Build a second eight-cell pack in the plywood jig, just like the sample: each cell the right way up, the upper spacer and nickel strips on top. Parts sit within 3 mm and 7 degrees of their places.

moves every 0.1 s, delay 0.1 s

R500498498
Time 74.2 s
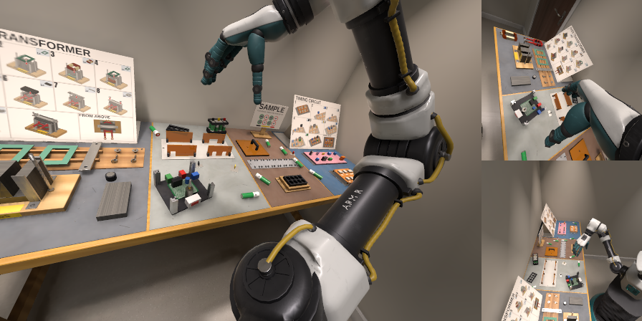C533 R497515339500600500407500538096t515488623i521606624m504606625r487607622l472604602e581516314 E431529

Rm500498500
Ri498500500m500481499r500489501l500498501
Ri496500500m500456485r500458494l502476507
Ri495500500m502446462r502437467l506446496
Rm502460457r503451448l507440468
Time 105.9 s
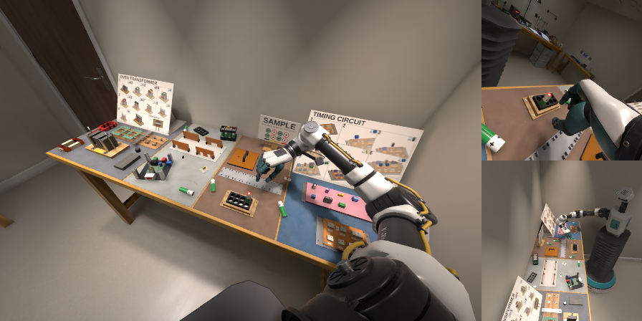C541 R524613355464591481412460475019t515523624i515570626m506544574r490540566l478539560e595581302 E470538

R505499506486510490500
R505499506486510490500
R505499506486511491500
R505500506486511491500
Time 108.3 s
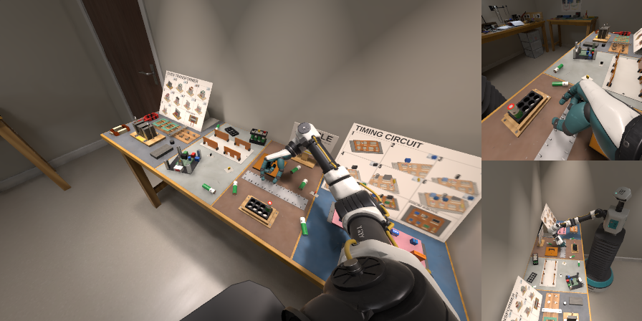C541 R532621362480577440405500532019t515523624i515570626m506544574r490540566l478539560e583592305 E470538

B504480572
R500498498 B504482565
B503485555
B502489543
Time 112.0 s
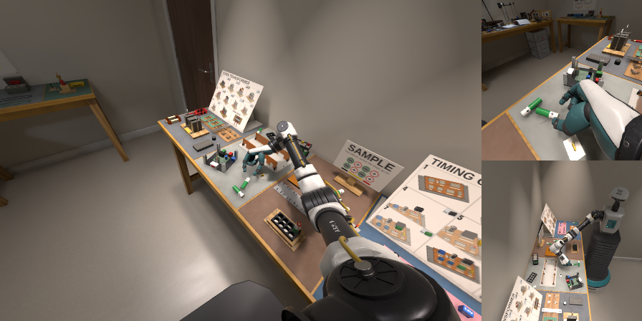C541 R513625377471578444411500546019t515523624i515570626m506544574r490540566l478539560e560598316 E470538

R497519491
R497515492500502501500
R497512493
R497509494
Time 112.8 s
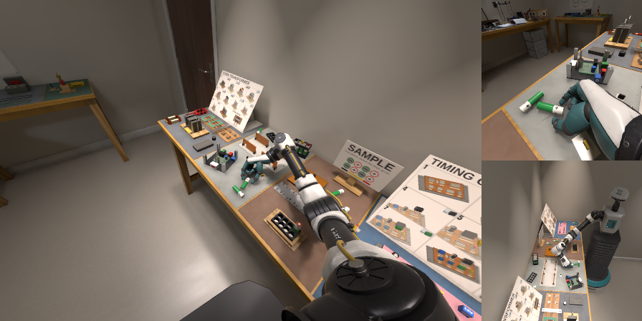C541 R512635373468577445413500549019t516523624i515570626m506544574r490540566l478539560e563603311 E470538

hold
Ri500493499
Rt499504500i500493500
Rt499504500
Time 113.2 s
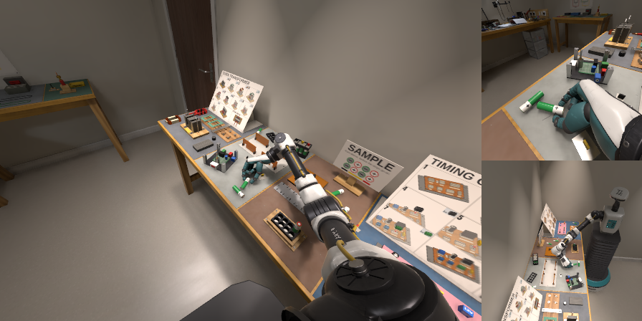C541 R512635373468577445413500549011t516528624i515564625m506544574r490540566l478539560e563603311 E470538

Rt500504500i501495500
Rt500505500i501495500
Rt500506499i501492498m500500499r500500499
Rt500511496i502487495m500500497r500500497l501500497
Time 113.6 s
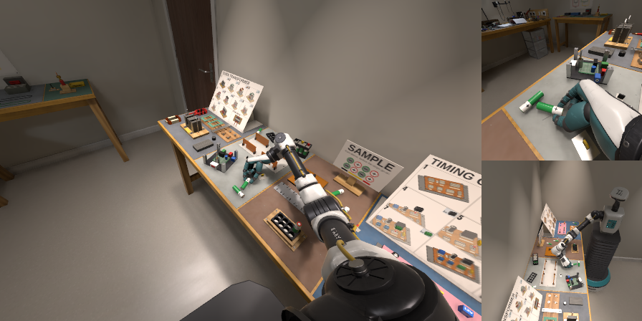C541 R512635373468577445413500549007t516530625i516560627m506544574r490540566l478539560e563603311 E470538

Rt501517494i503483493
Rt500512496i502489496m500500497r500500497
Rt500508498i501494498m500500497r500500497l501501497
Rm500500497
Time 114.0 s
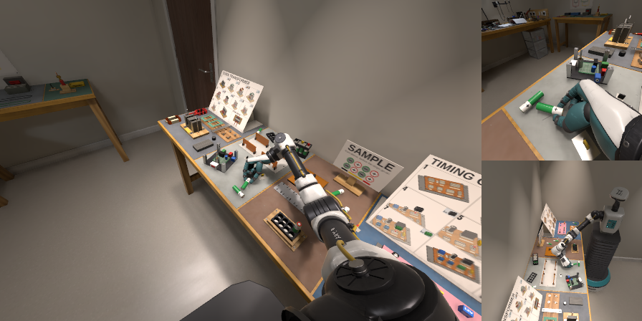C541 R512635373468577445413500549006t516530624i516558626m506544571r490540563l479539557e563603311 E470538

Rm500500497r500500497l500500498
Rm500500497r500500497l500500498
hold
R499493499m500500497r500501498l500501498
R499483499
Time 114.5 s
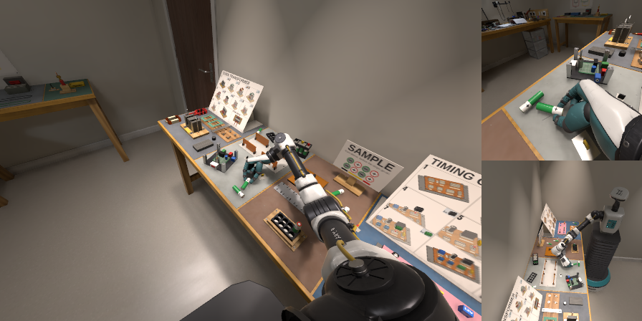C541 R512635373468577445413500549006t516530624i516559626m507544567r490540559l479540553e563603311 E470538

R500473496
R500467492m500501499r500502499l500501499
R499466484
R498467474
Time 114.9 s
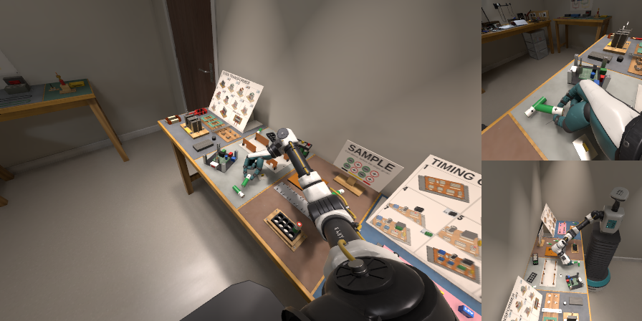C541 R511627372468577445413500549006t515530624i516559626m507544564r490541557l478541552e566601311 E470538

R498470465t501508498i501491497
R498470461t501510497i501490496m500500499r499501499
R498477468t502512497i502488496
R498487482t502514496i502487496
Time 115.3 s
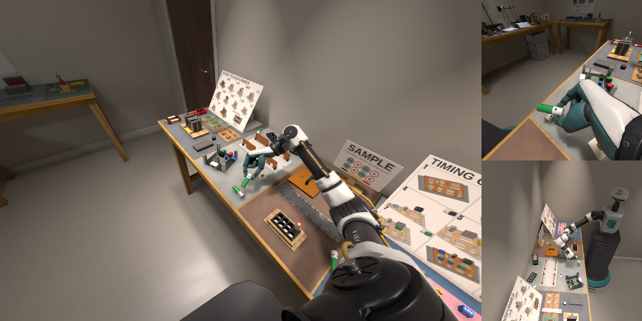C541 R511614360469578445413500549007t515530624i516558625m507545564r490543557l478541551e581595305 E470538

Rt502516495i502486495
Rt501510498i501490497
Rt501507498i501493497
hold
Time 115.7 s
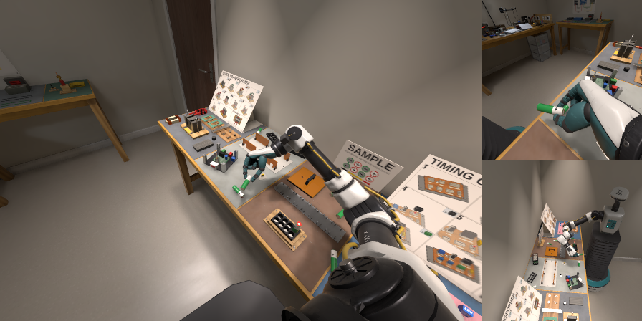C541 R510612356468577445413500549006t516531624i516559626m507545563r490543556l478542551e586592303 E470538

Ri501493498 B498503494
B493507482
B488513469
B484518457
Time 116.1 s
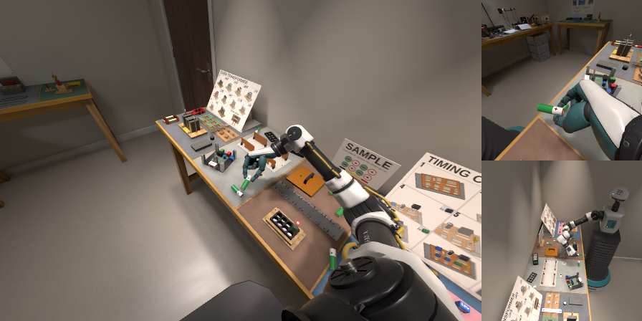C541 R510612355468577445413500549007t516531624i516559626m507545563r490543556l478542551e586592302 E470538

B480523446
B477526437
B475529430
B474531425
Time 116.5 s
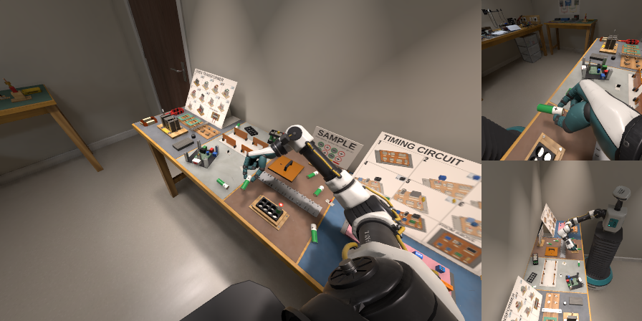C541 R510611355468577445413500549007t516531624i516559626m507545563r490543556l478542551e586592303 E470538

B473533421
B473533421
B473532424
B474531427
